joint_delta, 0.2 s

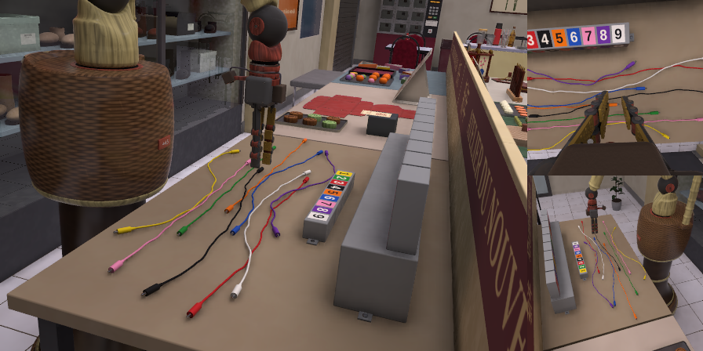R joints 15 21 32 103 0 24 -14, 509 -129 151, 0 0 -100, -2 -100 0, 26. Torso joints 348. Base. Camera 839 -1136 486, -28 90 -34, 94 32 7

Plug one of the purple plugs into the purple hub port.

R506516500486512499543500
